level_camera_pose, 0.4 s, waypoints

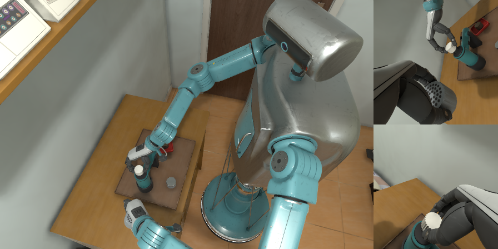R -197 909 406, -6 95 -29, -100 -5 2, 30, tips 15 24 125, 21 69 126, 4 69 125. L -180 849 202, -31 95 -4, 47 12 -87, 49, tips 15 -15 124, 21 -78 125, 4 -79 125. Base. Camera 1107, 0 82 57, 100 0 0
R451727351494595471400495502030t500500500i500500500m500500500 L455712300469595496547512413049t500500500i500500500m500500500 B500500500

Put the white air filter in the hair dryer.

R451731351494595471400495502015t501514497i500490498m500496499 L455712300469595496547512413034t504456485i499529492m502517495
